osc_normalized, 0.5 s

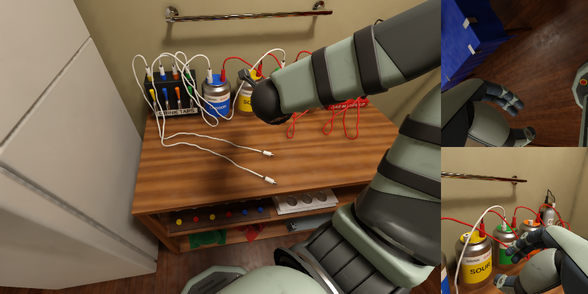R 483 -358 275, 76 -2 -65, 15 -97 20, 26, tips 12 20 104, 20 59 105, 5 58 105, -8 34 55. L 119 439 252, -32 -70 -63, 40 -71 58, 26, tips 13 -20 104, 20 -59 105, 5 -59 105, -8 -34 56. Base. Head -27 50. Camera 120 -34 584, 57 -30 -77, -46 -89 0

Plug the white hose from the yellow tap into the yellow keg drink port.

[-0.182, -0.174, -0.128, -0.114, 0.421, 0.201, 0.35, 0.000, 0.000, 0.000, 0.000, 0.000, 0.000, 0.000, 0.000, 0.000, 0.000, 0.000, 0.000, 0.002, -0.007, 0.003, 0.000, 0.000, 0.000, 0.35, 0.000, 0.000, 0.000, 0.000, 0.000, 0.000, 0.000, 0.000, 0.000, 0.000, 0.000, 0.000, 0.000, 0.000, 0.000, 0.000, 0.000]
